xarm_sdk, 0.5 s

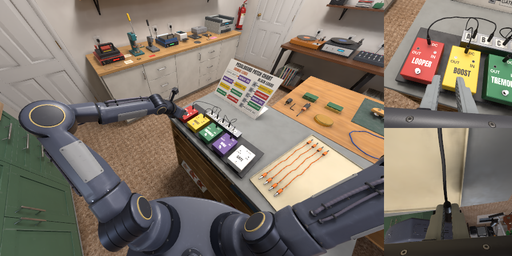R 157 -505 63, -39 51 -76, -79 -61 0, 10. L 587 123 179, 60 -38 -70, -54 -84 -1, 22. Base. Camera 49 8 688, 64 8 -77, 12 -99 0
right.set_servo_cartesian([156.6, -504.7, 62.5, -179.8, 40.3, -52.3])
right.set_gripper_position(76)
left.set_servo_cartesian([586.7, 122.7, 179.2, -179.6, -45.2, -32.7])
left.set_gripper_position(173)
base.move(0.0, 0.0, 0.0)

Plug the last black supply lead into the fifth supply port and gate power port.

right.set_servo_cartesian([199.8, -565.2, 161.5, -178.3, 15.1, -49.3])
right.set_gripper_position(0)
left.set_servo_cartesian([586.6, 123.0, 179.2, -179.7, -45.2, -32.6])
base.move(0.2, 0.1, 0.0)
